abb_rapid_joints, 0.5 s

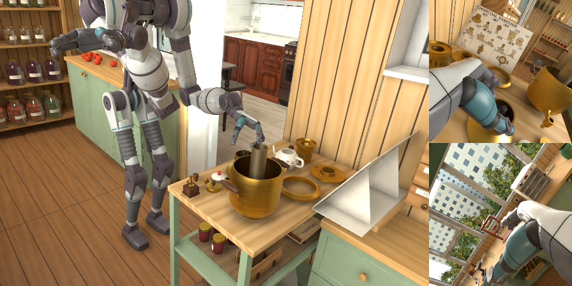R joints 41 -21 29 137 -62 -56 99, 525 -537 561, 81 -59 -3, -59 -80 -8, 119, tips 21 -14 152, 30 130 154, 6 130 154. L joints 13 14 -16 112 11 -44 70, 660 65 128, 40 -71 -58, -87 -49 0, 77, tips 21 -4 156, 28 -118 157, 8 -84 145. Torso joints 539. Base. Camera 1365 -955 708, -59 68 -43, 74 67 5
T_ROB_R: MoveAbsJ [40.9,-20.7,28.7,137.3,-62.4,-56.0,98.9], vmax, fine, tool0;
T_ROB_R: g_MoveTo 119.0;
T_ROB_R: Set_thumb [21.4,-13.7,151.9];
T_ROB_R: Set_index [29.9,129.6,153.6];
T_ROB_R: Set_middle [5.8,130.3,154.5];
T_ROB_L: MoveAbsJ [12.6,13.9,-15.5,112.0,10.7,-44.5,70.0], vmax, fine, tool0;
T_ROB_L: g_MoveTo 76.7;
T_ROB_L: Set_thumb [21.0,-3.9,155.5];
T_ROB_L: Set_index [28.4,-118.1,156.8];
T_ROB_L: Set_middle [7.7,-84.0,145.1];
Set_torso [539.3];
Set_base [0.0,0.0,0.0];

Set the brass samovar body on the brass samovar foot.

T_ROB_R: Set_thumb [21.2,-13.5,151.9];
T_ROB_R: Set_index [30.0,129.5,153.6];
T_ROB_R: Set_middle [5.7,130.2,154.5];
T_ROB_L: g_MoveTo 119.0;
T_ROB_L: Set_thumb [21.0,14.3,152.1];
T_ROB_L: Set_index [33.4,-130.2,153.8];
T_ROB_L: Set_middle [8.6,-130.7,154.2];
Set_base [0.1,-0.1,0.0];
